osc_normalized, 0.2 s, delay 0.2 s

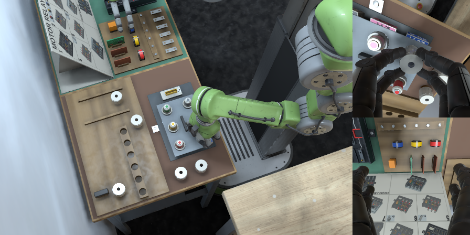R 415 -330 208, 0 0 -100, 0 100 0, 126, tips 18 -74 147, 18 74 147, -18 74 147, -18 -74 147. L 286 121 69, 0 0 -100, -36 93 0, 14, tips 19 15 145, 18 -16 145, -18 -17 145, -18 17 145. Base. Camera 513 488 1261, -13 -35 -93, -94 33 1

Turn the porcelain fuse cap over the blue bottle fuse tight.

[0.000, 0.000, 0.000, 0.000, 0.000, 0.000, -1.00, 0.000, 0.000, 0.000, 0.000, 0.000, 0.000, 0.000, 0.000, 0.000, 0.000, 0.000, 0.000, 0.004, -0.006, -0.001, -0.006, -0.014, -0.701, 1.00, 0.000, 0.000, 0.000, 0.000, 0.000, 0.000, 0.000, 0.000, 0.000, 0.000, 0.000, 0.000, 0.000, 0.000, 0.000]
